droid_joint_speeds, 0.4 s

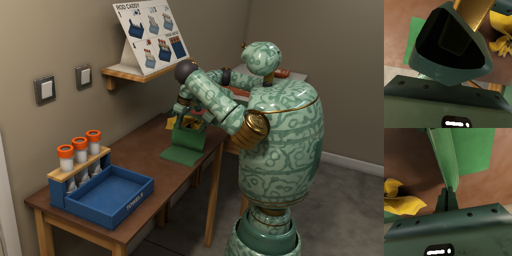R joints 102 22 -88 103 -134 109 45, 507 -47 107, 17 2 -98, -1 100 2, 4. L joints 133 -4 -111 120 105 -82 149, 389 -48 112, 45 -2 -89, 0 -100 2, 3. Torso joints 243. Base. Camera -171 1324 805, 37 -83 -42, -90 -43 7

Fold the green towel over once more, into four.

[0.04, -0.26, -0.07, -0.21, -0.01, 0.08, 0.02, 0.95, -0.03, 0.22, -0.04, 0.21, -0.14, 0.04, 0.00, 0.95, -0.001, 0.000, 0.000, 0.000]
